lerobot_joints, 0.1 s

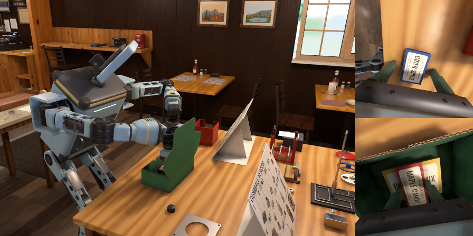R joints 121 4 -99 66 93 -82 59, 578 7 43, -1 0 -100, -5 100 0, 57. L joints 115 78 -99 129 78 -78 -35, 380 351 13, 0 0 -100, 100 4 0, 89. Torso joints 334. Base. Camera 1255 -1023 759, -49 80 -34, 85 53 1
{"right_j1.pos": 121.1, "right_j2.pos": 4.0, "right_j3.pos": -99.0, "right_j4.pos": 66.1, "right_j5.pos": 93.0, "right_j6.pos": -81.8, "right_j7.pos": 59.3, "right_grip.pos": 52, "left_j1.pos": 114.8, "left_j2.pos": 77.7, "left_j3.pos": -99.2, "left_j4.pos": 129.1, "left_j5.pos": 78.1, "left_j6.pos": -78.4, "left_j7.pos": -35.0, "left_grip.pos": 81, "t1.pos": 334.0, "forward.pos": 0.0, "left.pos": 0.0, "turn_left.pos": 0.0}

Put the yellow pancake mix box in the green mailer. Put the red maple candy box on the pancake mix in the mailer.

{"right_j1.pos": 120.8, "right_j2.pos": 4.0, "right_j3.pos": -99.1, "right_j4.pos": 66.1, "right_j5.pos": 92.8, "right_j6.pos": -81.5, "right_j7.pos": 59.3, "right_grip.pos": 40, "left_j1.pos": 114.8, "left_j2.pos": 77.6, "left_j3.pos": -99.2, "left_j4.pos": 129.0, "left_j5.pos": 78.2, "left_j6.pos": -78.5, "left_j7.pos": -35.1, "left_grip.pos": 81, "t1.pos": 333.9, "forward.pos": 0.1, "left.pos": 0.1, "turn_left.pos": 0.0}
